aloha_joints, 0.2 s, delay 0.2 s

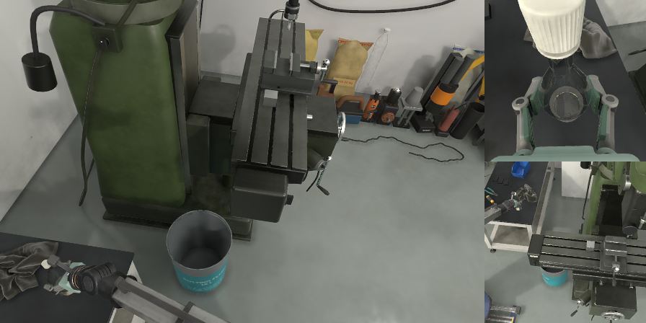R joints -69 70 169 187 34 -19 139, 353 901 746, 12 81 -57, 99 -14 0, 58. Torso joints 664. Base. Camera 39 352 1778, 66 3 -75, 12 -99 8
[-1.202, 1.225, 0.169, 0.187, 0.602, -0.332, 2.433, 0.60, 0.664, 0.000, 0.000, 0.000]

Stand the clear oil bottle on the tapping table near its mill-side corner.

[-1.203, 1.211, 0.172, 0.189, 0.624, -0.320, 2.409, 0.56, 0.664, 0.000, 0.000, 0.000]
